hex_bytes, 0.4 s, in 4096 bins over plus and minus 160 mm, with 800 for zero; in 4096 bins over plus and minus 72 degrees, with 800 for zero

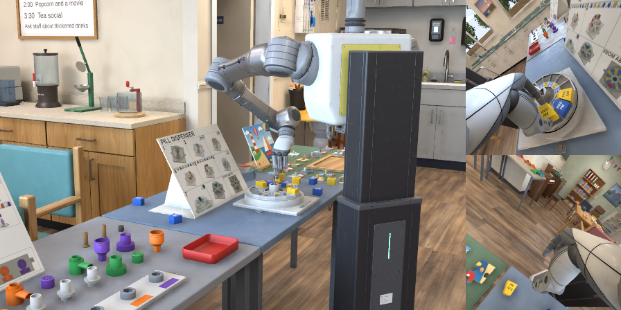R 441 397 2365, 0 100 0, 92 0 -40, 35, tips 13 15 134, 16 86 135, 7 47 80, -11 43 71. L 175 502 2157, -1 100 0, 28 0 96, 19, tips 14 -25 134, 16 -71 135, 7 -49 68, -11 -46 60. Base. Camera 600, 0 20 98, 100 0 0

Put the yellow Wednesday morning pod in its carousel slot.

800800800800800800A8C8008008008008008008008008008008008007EA7F98A17F07F57E3F7A800800800800800800800800800800800800800800800
